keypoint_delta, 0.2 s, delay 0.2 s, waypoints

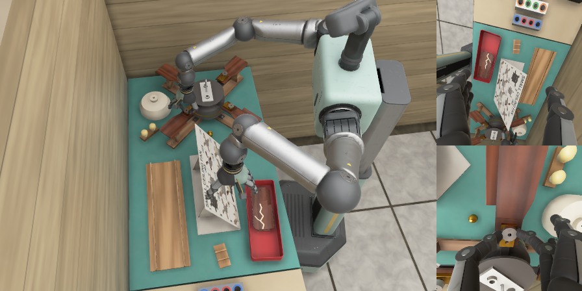R -154 1418 1152, -7 100 5, -89 -8 44, 19, tips 0 -19 144, 23 77 145, 0 18 147, -23 78 145. L 38 1123 579, 0 100 0, -97 0 -26, 126, tips 0 76 145, 23 -74 147, 0 -74 147, -23 -74 147. Base. Camera 1565, 0 83 56, 100 0 0

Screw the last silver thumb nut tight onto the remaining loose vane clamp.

R500500501487499504512501489t500519491i500500500m500469485r500500500 L500501499499499502500499500 B500500500
